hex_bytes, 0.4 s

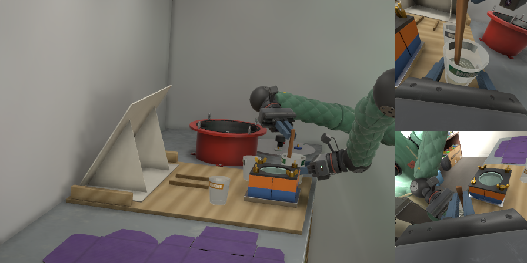R 313 411 1988, 35 37 -86, -93 0 -38, 11. L 328 525 1994, -89 32 31, 33 0 94, 67. Base. Camera 576, 1 21 98, 100 -7 0

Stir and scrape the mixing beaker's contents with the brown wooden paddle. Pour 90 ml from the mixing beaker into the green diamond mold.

74362961C800800800FF980380A7F78008008006B07FD801801
